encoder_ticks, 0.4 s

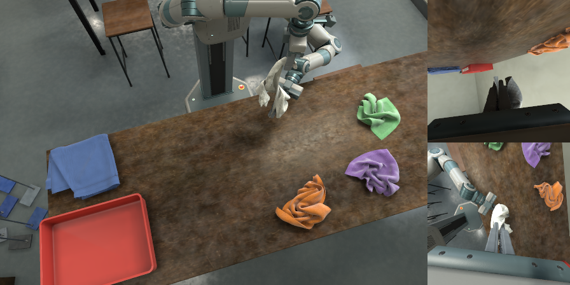R joints 133 -5 -106 56 -44 100 -7, 578 102 435, 0 0 -100, 92 -40 0, 5. L joints 38 44 -42 130 -140 42 23, 620 67 170, 65 -73 -21, 74 67 0, 3. Torso joints 716. Base. Camera 1141 -300 1238, -40 7 -91, 27 96 -4
3564,1991,847,2685,1546,3182,1963,5,2481,2543,1575,3526,457,2522,2308,3,716,0,0,2048

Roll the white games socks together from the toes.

3585,1982,800,2671,1589,3173,2153,4,2480,2544,1575,3526,457,2521,2308,0,717,0,0,2048
